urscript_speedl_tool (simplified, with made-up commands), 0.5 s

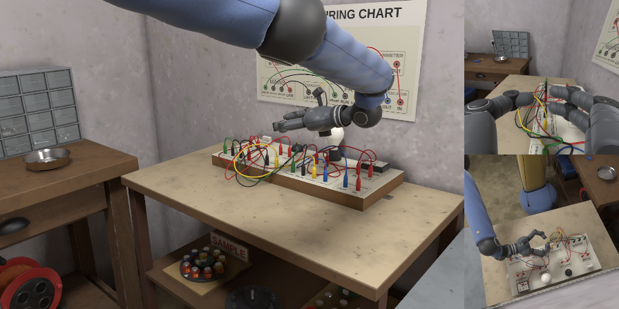R 135 304 1168, -73 24 64, 66 1 75, 24, tips 0 -24 158, 15 22 160, -15 23 160. Base. Camera 496, -1 32 95, 100 4 0

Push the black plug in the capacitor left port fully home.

speedl(in_tool([-0.005, 0.042, 0.072, 0.31, -1.19, -0.34]), a=5)
rq_move(216)
set_thumb([0.000, 0.000, 0.000])
set_index([0.000, 0.000, 0.000])
set_middle([0.000, 0.000, 0.000])
set_base([0.000, 0.000, 0.000])
